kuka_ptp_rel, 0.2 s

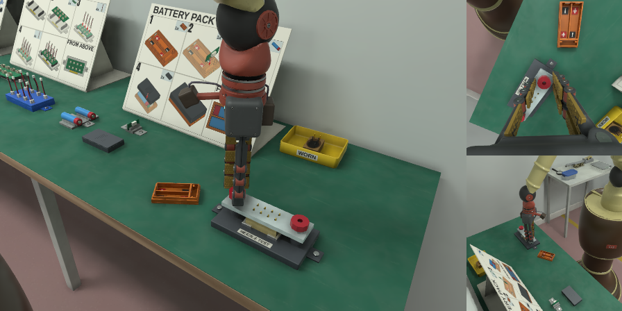R joints 68 16 39 94 0 32 36, 229 -483 73, 0 0 -100, 97 -23 0, 37. Torso joints 260. Base. Camera -232 -329 452, 80 -25 -55, -27 -96 4

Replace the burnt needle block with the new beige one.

PTP_REL {A1 -0.01, A2 0.09, A3 -0.08, A4 -0.09, A5 -0.08, A6 0.08, A7 -23.93}
